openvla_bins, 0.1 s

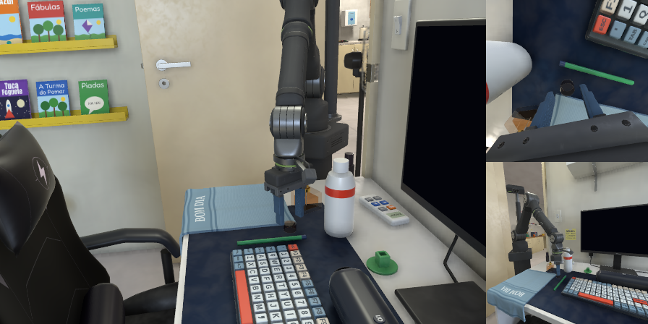R 111 125 894, 6 94 33, -81 24 -53, 50. Camera 464, -5 -94 -33

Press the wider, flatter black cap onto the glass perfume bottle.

128 133 130 128 128 128 116
